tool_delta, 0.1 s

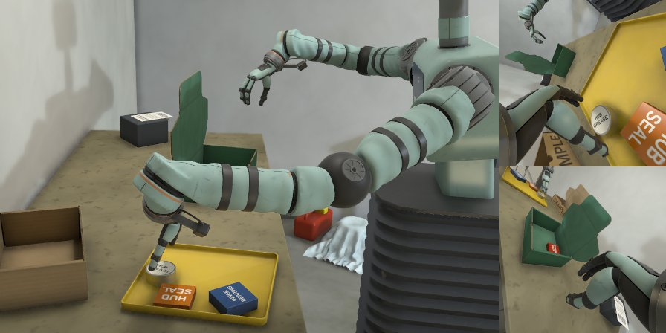R 27 364 1577, -15 98 -10, -81 -18 -56, 36, tips 13 15 105, 18 64 105, 4 64 105. L -137 476 874, -28 96 5, -17 0 -99, 81, tips 13 8 104, 18 -86 105, 3 -86 106. Base. Camera 537, 1 34 94, 100 -4 0

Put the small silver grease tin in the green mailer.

R500500500500500500499t500500500i500500500m500500500 L502500504500500500498t500497500i499503500m500502500 B500500500
